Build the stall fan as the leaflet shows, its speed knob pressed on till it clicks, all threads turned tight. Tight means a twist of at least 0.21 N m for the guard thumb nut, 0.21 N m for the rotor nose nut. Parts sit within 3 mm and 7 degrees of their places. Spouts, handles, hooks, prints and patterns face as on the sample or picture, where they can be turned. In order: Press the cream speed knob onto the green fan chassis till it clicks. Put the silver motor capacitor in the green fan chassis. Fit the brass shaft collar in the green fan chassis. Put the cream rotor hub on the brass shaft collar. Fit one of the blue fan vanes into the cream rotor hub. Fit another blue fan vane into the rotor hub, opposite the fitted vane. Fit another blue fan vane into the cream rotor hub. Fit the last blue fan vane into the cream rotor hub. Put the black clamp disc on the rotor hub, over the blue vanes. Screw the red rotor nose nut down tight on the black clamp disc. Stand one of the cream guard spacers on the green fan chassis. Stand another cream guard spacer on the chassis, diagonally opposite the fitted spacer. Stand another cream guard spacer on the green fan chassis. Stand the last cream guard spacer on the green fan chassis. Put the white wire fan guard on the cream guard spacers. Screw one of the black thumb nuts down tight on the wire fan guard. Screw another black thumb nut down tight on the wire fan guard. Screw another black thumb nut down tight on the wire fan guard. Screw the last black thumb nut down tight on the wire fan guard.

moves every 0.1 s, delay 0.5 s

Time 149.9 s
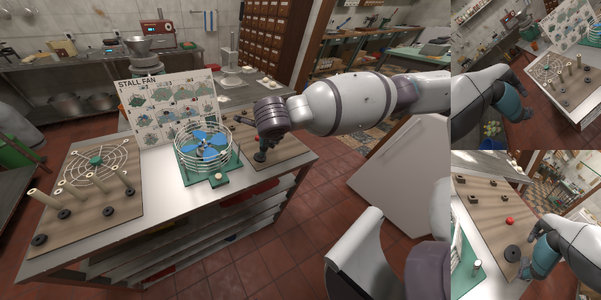C545 R540609357499600499559501581024t524528633i525590636m509554592e637532329 L344553268500600501519501402018t521469653i523416655m509446593e355539136 E467545

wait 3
R496506503t500497502i499503502
R493513506t499496504i499505505
R492519507i499504504
R492521506t499497503
R495519504t499499502
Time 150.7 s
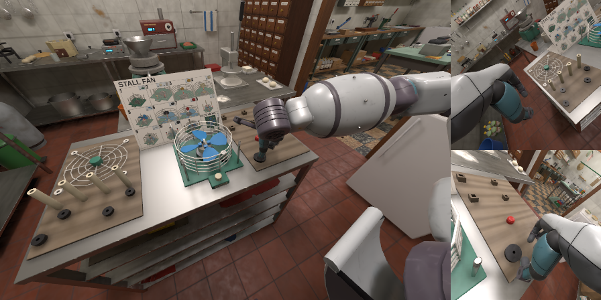C545 R540609357499600500558501581026t524526633i525591635m509554593e637532329 L344553268500600501519501402018t521469653i523416655m509446593e355539136 E467545

R498515501
R500510500t501500500
R501506500t501500500
R500504500
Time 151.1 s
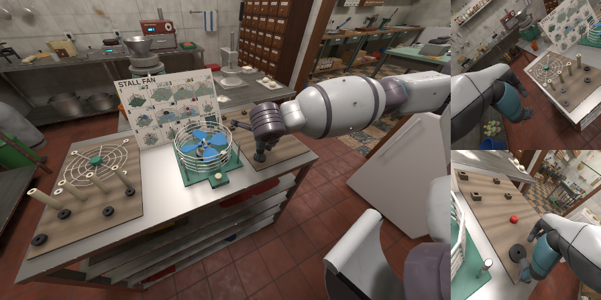C545 R538614359500600499558501581032t523522637i524595640m509554593e633532332 L344553268500600501519501402018t521469653i523416655m509446593e355539136 E467545

R500504500
hold
Rt501503495i501496496
Rt501505495i501495496
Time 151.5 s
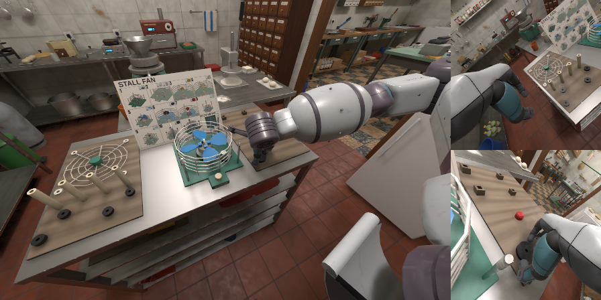C545 R537621360500600499558501581033t523521638i524596640m509554593e630533335 L344553268500600501519501402018t521469653i523416655m509446593e355539136 E467545

hold
Rt500501500i500500499
Rt499500502i500498500m500500499
Rt500503502i501494499m500499496
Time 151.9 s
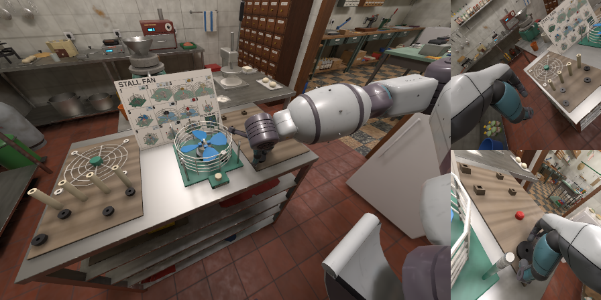C545 R537621360499600500558500581033t523521638i523596639m509554593e630533335 L344553268500600501519501402018t521469653i523416655m509446593e355539136 E467545

Rt500507500i501492498
Rt501507499m500500496
Rt501508495i501492497m500500496
Rt501508496m500500496
